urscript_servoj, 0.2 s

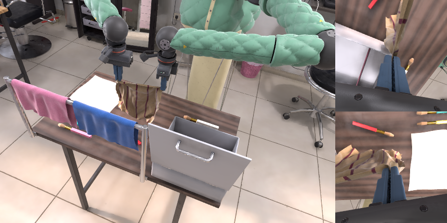R joints 99 28 -109 101 95 -73 46, 762 -20 1043, -1 0 -100, 43 -90 -1, 2. L joints 91 46 -99 117 86 -82 7, 683 153 1043, 0 0 -100, -90 -44 0, 2. Torso joints 779. Camera 1330 587 1653, -62 -38 -69, -60 80 10
servoj([1.7321, 0.4872, -1.9087, 1.7656, 1.6639, -1.2825, 0.7976]) # right
rq_move(250) # right
servoj([1.5862, 0.8035, -1.7285, 2.0356, 1.5062, -1.4313, 0.1186]) # left
rq_move(251) # left
set_torso([0.779])

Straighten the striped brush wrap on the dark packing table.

servoj([1.7321, 0.4876, -1.9097, 1.7664, 1.6621, -1.2829, 0.7991]) # right
rq_move(247) # right
servoj([1.5864, 0.8033, -1.7292, 2.0351, 1.5067, -1.4329, 0.1185]) # left
rq_move(247) # left
